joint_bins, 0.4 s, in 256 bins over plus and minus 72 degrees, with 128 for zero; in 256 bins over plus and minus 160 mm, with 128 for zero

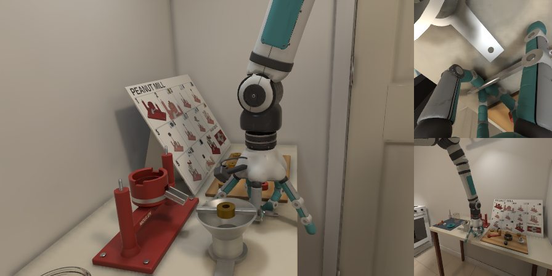R joints 32 57 103 1 19 82, 482 -258 0, 1 0 -100, -42 -91 0, 9, tips 0 -12 132, 106 -34 135, 7 10 132, -8 10 132, -98 -32 141. Torso joints 791. Base. Camera 624 274 320, -7 -96 -27, -99 9 -6

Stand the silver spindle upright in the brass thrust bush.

128 126 130 129 127 127 0 128 128 128 128 128 128 129 127 128 128 128 128 132 129 130 128 128 128 128
